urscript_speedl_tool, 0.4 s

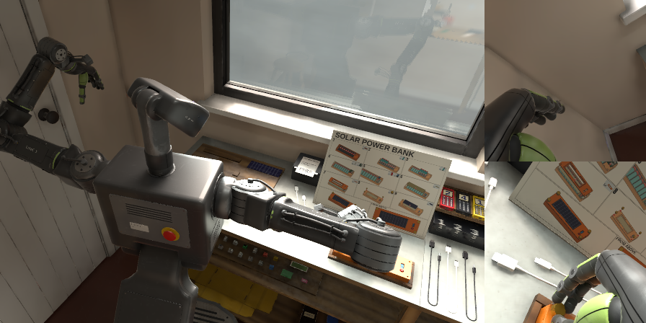R 375 958 818, 1 100 2, 46 -2 89, 8, tips 14 36 124, 24 60 125, 6 57 124, -10 43 56, -22 42 51. L -528 611 1157, 0 100 0, -24 0 -97, 96, tips 15 12 123, 21 -106 124, 4 -106 125, -13 -107 122, -28 -104 102. Base. Camera 1006, 2 62 79, 100 -3 0

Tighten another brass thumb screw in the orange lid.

speedl(in_tool([0.001, 0.000, 0.002, 0.00, -0.01, 0.56]), a=5) # right
rq_move(255) # right
set_thumb([0.000, 0.000, 0.000]) # right
set_index([0.000, 0.000, 0.000]) # right
set_middle([0.000, 0.000, 0.000]) # right
set_ring([0.000, 0.000, 0.000]) # right
set_little([0.000, 0.000, 0.000]) # right
speedl(in_tool([0.000, 0.000, 0.000, 0.00, 0.00, 0.00]), a=5) # left
rq_move(0) # left
set_thumb([0.000, 0.000, 0.000]) # left
set_index([0.000, 0.000, 0.000]) # left
set_middle([0.000, 0.000, 0.000]) # left
set_ring([0.000, 0.000, 0.000]) # left
set_little([0.000, 0.000, 0.000]) # left
set_base([0.000, 0.000, 0.000])
